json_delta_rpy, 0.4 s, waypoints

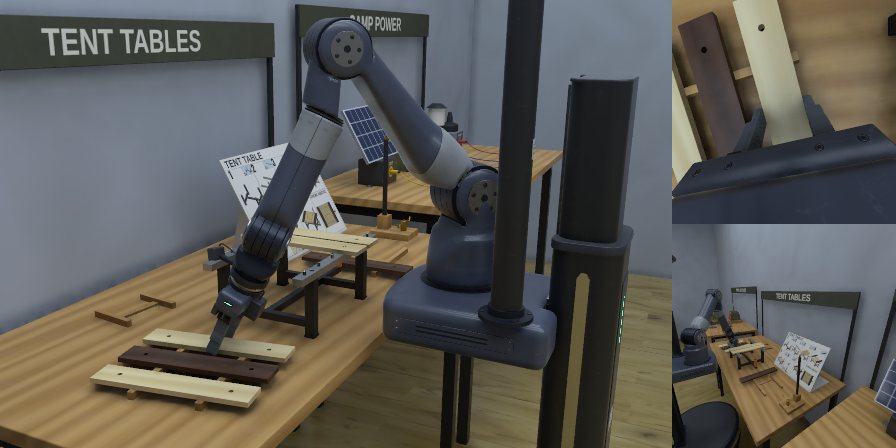R 418 298 28, 42 8 -90, 18 -98 0, 51. Base. Camera -316 1261 563, 44 -86 -26, -89 -46 0

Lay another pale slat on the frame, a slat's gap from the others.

{"arm": {"position": {"x": -5.6, "y": -25.7, "z": 115.6}, "rotation": {"roll": -0.2, "pitch": 0.3, "yaw": -3.2}, "grip": 0.35}, "base": {"forward": -0.1, "left": 0.0, "turn_left": 0.0}}
